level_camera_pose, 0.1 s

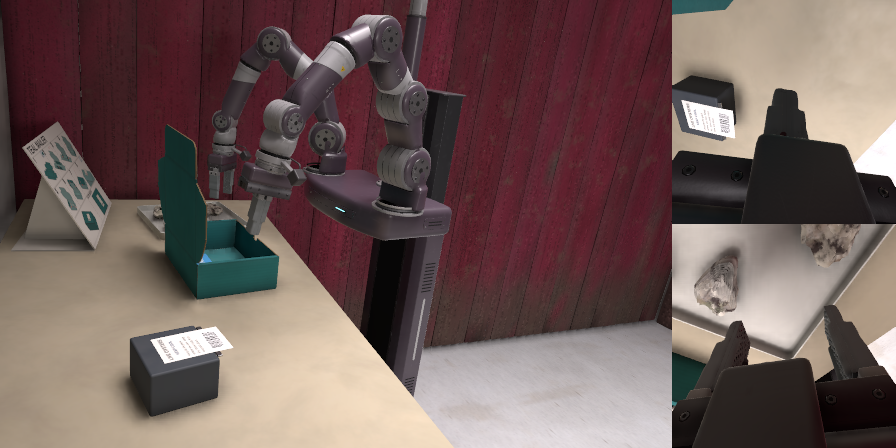R -315 443 1599, 0 100 -2, 31 2 95, 72. L -127 341 993, -19 98 -10, 85 21 48, 0. Base. Camera 551, 3 30 95, 99 -11 0
R421611650500600498531502595072 L468585498481598490585521548000 B500500500

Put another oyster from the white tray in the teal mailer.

R416614664500600500560500580072
